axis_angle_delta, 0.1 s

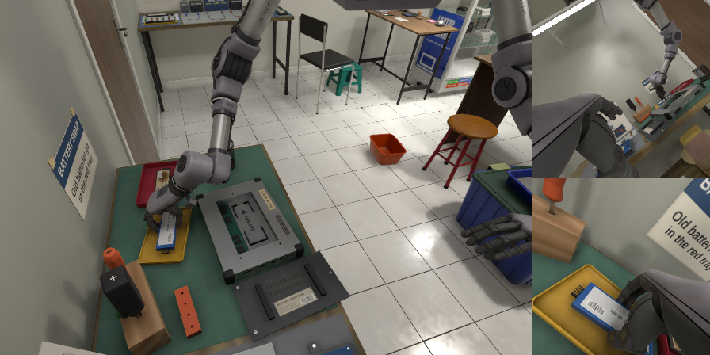R 254 -613 25, 0 0 -100, 1 -100 0, 42, tips 14 18 124, 23 75 125, 5 75 126, -12 41 57, -27 39 52. L 508 105 160, 0 -68 -73, 0 73 -68, 96, tips 15 12 123, 26 -105 124, 5 -106 125, -16 -106 122, -40 -102 103. Base. Camera 827 -393 688, -75 9 -66, 12 99 0

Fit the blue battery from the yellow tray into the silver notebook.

right position: 0.1 -0.1 2.8; rotation: -0.83 0.43 0.36 0.1; gripper: 2.7; thumb: 0.4 3.4 -1.0; index: -0.1 -1.8 -0.4; middle: 0.0 -1.8 -0.5; ring: 0.0 0.0 0.0; little: 0.0 0.0 0.0
left position: 0.0 0.0 0.0; thumb: 0.0 0.0 0.0; index: 0.0 0.0 0.0; middle: 0.0 0.0 0.0
